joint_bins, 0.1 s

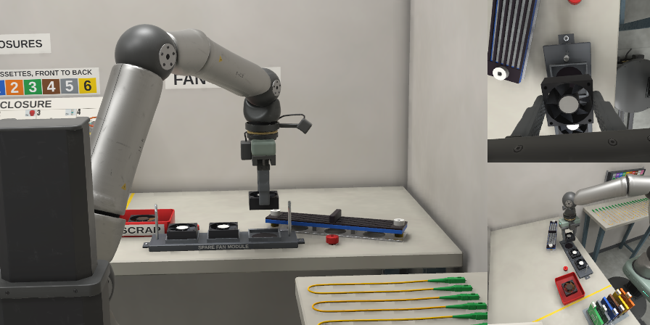R joints 40 21 6 89 -2 70 -125, 465 -307 103, 0 0 -100, -100 -1 0, 59. Torso joints 344. Camera -1164 -250 501, 98 -1 -20, -2 -100 -2

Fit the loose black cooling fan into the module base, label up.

128 130 128 133 128 122 128 114 128
